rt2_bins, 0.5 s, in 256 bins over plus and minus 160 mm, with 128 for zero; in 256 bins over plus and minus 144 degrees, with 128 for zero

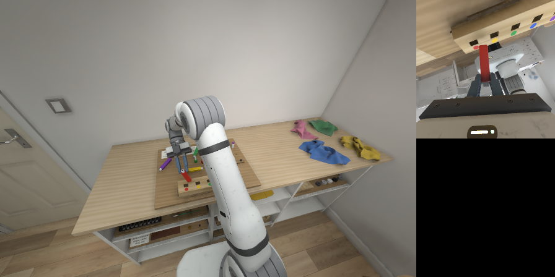R 438 160 169, -79 -10 -60, -6 -97 24, 21. Base. Camera 8 132 679, 77 -16 -62, -20 -98 0

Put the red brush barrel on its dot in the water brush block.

0 129 130 118 139 132 132 215 128 128 128
